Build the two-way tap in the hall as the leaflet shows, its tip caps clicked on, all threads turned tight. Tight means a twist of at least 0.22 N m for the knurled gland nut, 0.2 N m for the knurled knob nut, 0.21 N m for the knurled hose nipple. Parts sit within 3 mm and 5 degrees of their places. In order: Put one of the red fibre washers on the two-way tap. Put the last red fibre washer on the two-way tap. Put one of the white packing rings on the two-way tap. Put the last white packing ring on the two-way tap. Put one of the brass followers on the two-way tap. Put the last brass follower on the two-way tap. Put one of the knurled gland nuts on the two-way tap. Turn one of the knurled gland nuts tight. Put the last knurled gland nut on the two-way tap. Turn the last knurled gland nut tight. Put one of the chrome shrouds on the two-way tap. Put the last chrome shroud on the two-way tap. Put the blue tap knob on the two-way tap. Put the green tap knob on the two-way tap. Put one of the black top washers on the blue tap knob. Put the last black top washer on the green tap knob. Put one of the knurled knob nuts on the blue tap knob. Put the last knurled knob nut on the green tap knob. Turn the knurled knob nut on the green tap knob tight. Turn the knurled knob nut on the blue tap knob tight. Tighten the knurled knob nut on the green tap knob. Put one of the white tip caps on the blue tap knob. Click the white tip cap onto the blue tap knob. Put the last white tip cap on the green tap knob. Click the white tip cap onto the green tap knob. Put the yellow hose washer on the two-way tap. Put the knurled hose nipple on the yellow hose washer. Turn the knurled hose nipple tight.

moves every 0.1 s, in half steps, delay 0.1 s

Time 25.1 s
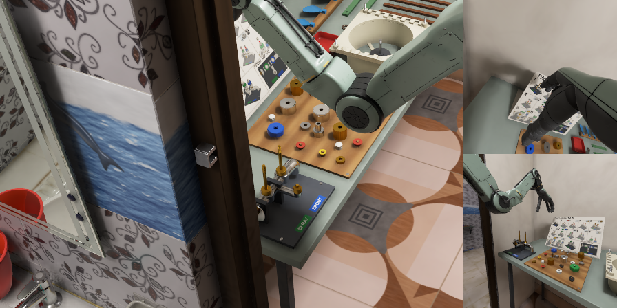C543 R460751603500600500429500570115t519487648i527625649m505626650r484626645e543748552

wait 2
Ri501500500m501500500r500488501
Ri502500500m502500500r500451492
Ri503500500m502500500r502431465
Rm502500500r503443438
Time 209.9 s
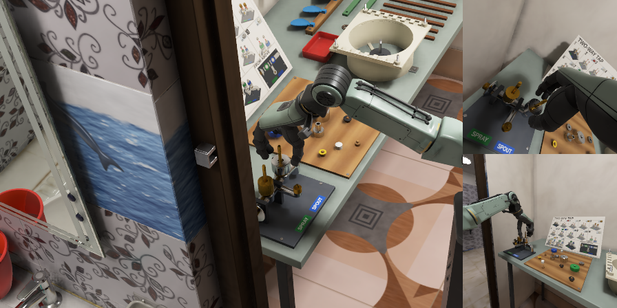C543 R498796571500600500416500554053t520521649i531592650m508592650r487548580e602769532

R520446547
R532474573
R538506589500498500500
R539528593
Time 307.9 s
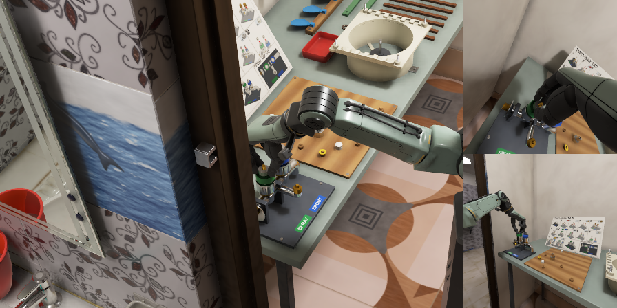C543 R488793556495600503422494562017t514539648i529575651m508574649r487551568e597768529

R499500506500510497500
R499500506500526497500
R501500504502536499500t514548475i497471487
R501500504502540499500
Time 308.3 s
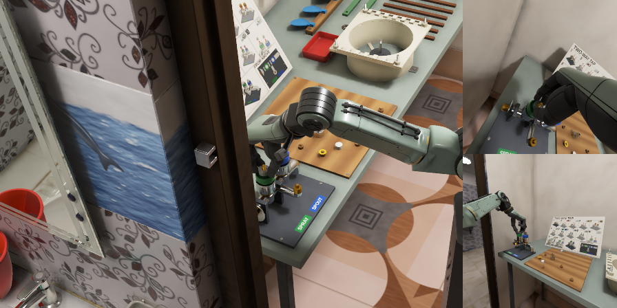C543 R488793556495600503429494570017t515539648i529576651m508574649r487552568e595768529

R501500504500540497500
R500500503500540497500
R501500502502534499500
hold
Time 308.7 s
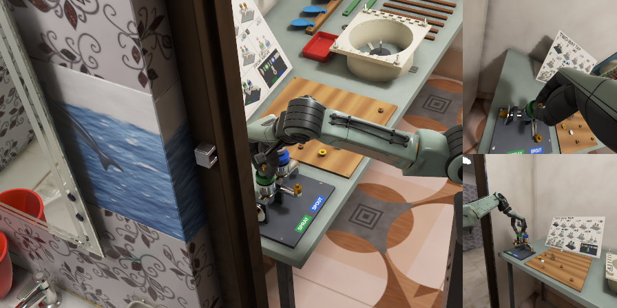C543 R487793556497600505452495587016t515538648i523574650m508573648r487552568e588766528

R502500503
Rt516549474
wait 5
Rt509530489i503483494m499489495
Rt501503500i500498500m500499500
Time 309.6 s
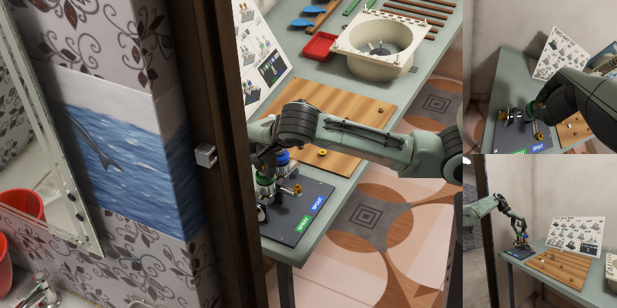C543 R488793556497600505455494589016t515538648i523574650m508573648r487552568e588766527

Rt500499500i499501500m500501500
Ri499501500
R501502502500502500500t500500499i499501499
Rm500501500
